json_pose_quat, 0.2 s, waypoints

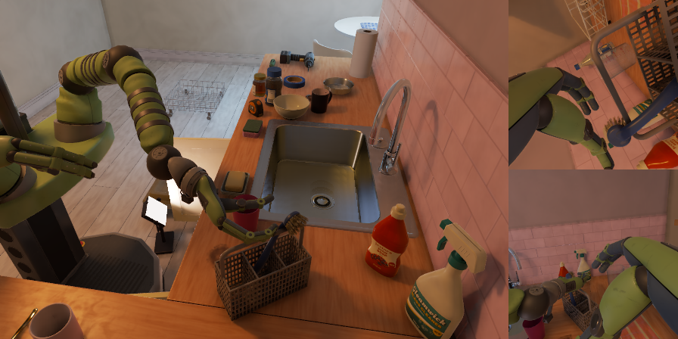R 553 -353 533, 47 57 -67, 88 -25 41, 118, tips 15 -28 141, 23 110 144, 6 110 144. L 886 -220 400, 93 34 -15, -32 94 10, 71, tips 15 2 145, 23 -84 144, 6 -84 144. Camera 1008 -733 903, -23 77 -60, 96 29 0
{"right": {"position": [0.553, -0.353, 0.533], "rotation": [0.060, -0.681, -0.609, -0.402], "gripper": 0.118, "thumb": [0.015, -0.028, 0.141], "index": [0.023, 0.110, 0.144], "middle": [0.006, 0.110, 0.144]}, "left": {"position": [0.886, -0.220, 0.400], "rotation": [0.635, -0.094, 0.754, 0.143], "gripper": 0.071, "thumb": [0.015, 0.002, 0.145], "index": [0.023, -0.084, 0.144], "middle": [0.006, -0.084, 0.144]}}

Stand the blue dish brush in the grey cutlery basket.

{"right": {"position": [0.553, -0.353, 0.534]}, "left": {"position": [0.854, -0.232, 0.420], "rotation": [0.635, -0.095, 0.754, 0.143], "gripper": 0.074, "thumb": [0.015, 0.004, 0.144], "index": [0.023, -0.085, 0.144], "middle": [0.006, -0.086, 0.144]}}
